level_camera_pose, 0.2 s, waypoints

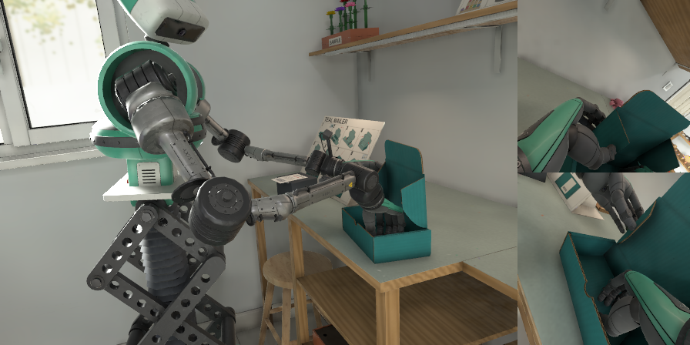R 262 404 871, 2 100 2, 68 -3 73, 18, tips 14 31 124, 21 63 125, 4 63 125, -13 64 122, -27 66 110. L 316 285 992, 32 25 -91, -95 2 -32, 34, tips 15 -21 124, 21 -69 125, 4 -71 125, -13 -72 122, -28 -69 109. Base. Camera 422, -2 23 97, 100 9 0
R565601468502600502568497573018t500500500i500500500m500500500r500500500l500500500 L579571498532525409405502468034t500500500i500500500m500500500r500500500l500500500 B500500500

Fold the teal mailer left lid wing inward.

R565605468502600502568498573016t502502500r500501500 L580571497529526408405501470021t501491499i500506500m500503500r500503500l500503500
